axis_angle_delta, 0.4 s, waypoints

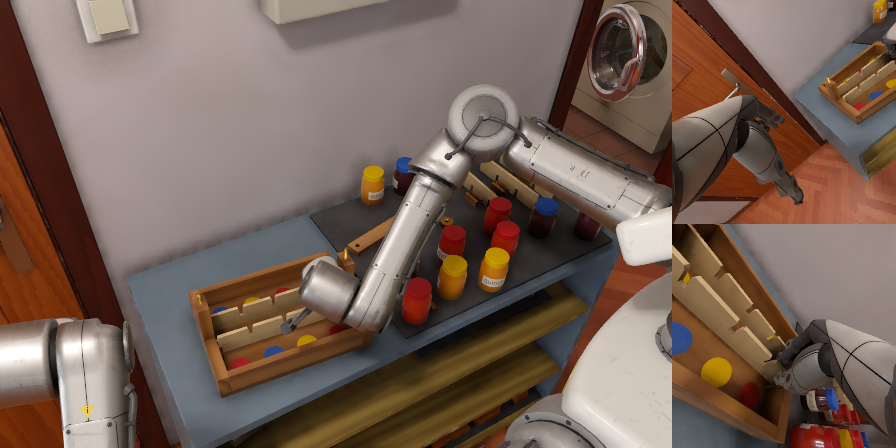R 570 72 70, -6 -37 -93, 95 -31 7, 1, tips 17 42 134, 26 58 135, 6 59 135, -11 47 60. L 547 517 265, 0 0 -100, -94 34 0, 104, tips 9 10 133, 25 -112 135, 7 -113 135, -11 -113 131. Base. Camera 18 555 944, 55 -49 -68, -65 -76 2

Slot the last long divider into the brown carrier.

right position: 0.0 0.0 -1.1; rotation: 0.77 -0.63 -0.07 0.1; gripper: 0.0; thumb: 0.1 2.4 -1.0; index: -0.4 -1.3 -0.5; middle: -0.1 -0.9 -0.4; ring: 0.0 -0.1 0.0
left position: 0.0 0.0 0.0; rotation: -0.05 -0.07 1.00 0.5
base: 0.0 0.0 0.0
